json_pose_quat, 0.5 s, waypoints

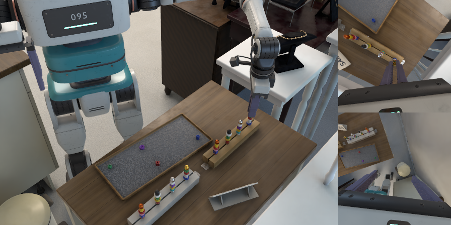R 425 -200 384, 0 0 -100, 0 -100 0, 128. L 424 490 95, 0 0 -100, -92 40 0, 12. Camera 1153 -35 966, -66 21 -72, 30 95 0
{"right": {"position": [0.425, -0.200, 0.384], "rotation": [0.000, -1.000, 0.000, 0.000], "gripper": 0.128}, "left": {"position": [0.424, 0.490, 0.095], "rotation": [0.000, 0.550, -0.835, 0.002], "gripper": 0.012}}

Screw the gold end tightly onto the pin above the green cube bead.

{"left": {"position": [0.424, 0.490, 0.096], "rotation": [0.001, 0.052, -0.999, 0.002], "gripper": 0.027}}
